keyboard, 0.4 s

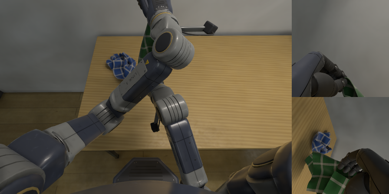R 27 466 346, 34 58 74, -91 1 41, 56, tips 15 12 124, 21 82 125, 4 82 126, -12 82 122, -28 84 109. L 29 246 466, -12 61 78, 16 79 -59, 0, tips 19 -49 123, 22 -58 128, 5 -41 121, -12 -47 121, -27 -48 109. Base. Head 0 60. Camera 1479, 0 87 50, 100 0 0

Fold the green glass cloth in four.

R> a6 f2 w3 e1
